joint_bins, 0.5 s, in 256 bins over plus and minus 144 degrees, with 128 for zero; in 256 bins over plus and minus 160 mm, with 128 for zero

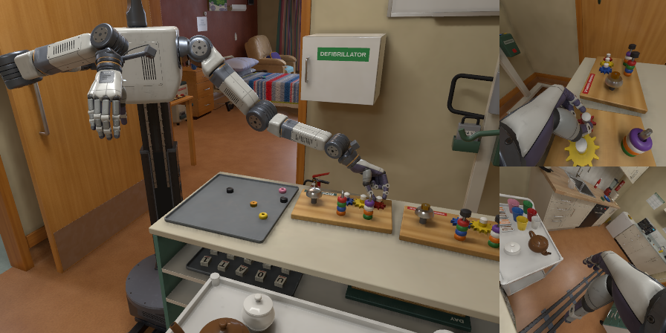R joints 88 13 -76 86 -128 90 -112, 625 21 387, 0 0 -100, 100 0 0, 96, tips 15 -12 123, 21 106 124, 4 106 125, -13 107 122, -28 104 102. L joints 18 39 30 42 7 -32 65, 489 802 60, 56 6 -82, 6 -100 -4, 12, tips 16 -28 125, 15 -66 126, 7 -43 68, -10 -41 61, -21 -40 55. Torso joints 854. Base. Camera 1531 250 640, -92 10 -39, 12 99 -2

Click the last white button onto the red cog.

128 128 128 128 128 128 128 255 128 128 128 128 128 128 128 128 128 128 128 128 128 128 128 127 128 128 130 128 127 128 32 128 128 128 128 128 128 127 128 130 128 128 131 128 128 130 128 128 128 128
